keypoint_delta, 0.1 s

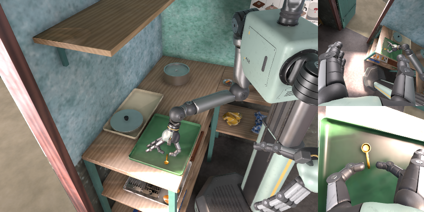R -3 998 778, -25 91 -33, -96 -21 17, 24, tips 0 -23 129, 23 100 132, 0 18 131, -23 102 130. L 227 501 322, -72 64 29, 14 -27 95, 126, tips 0 76 145, 23 -74 147, 0 -74 147, -23 -74 147. Base. Camera 1026, -3 65 76, 100 4 0

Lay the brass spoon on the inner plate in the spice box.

R503503502498499502506500496t500503500i500503497m500499500r500502499 L500500500 B500500500
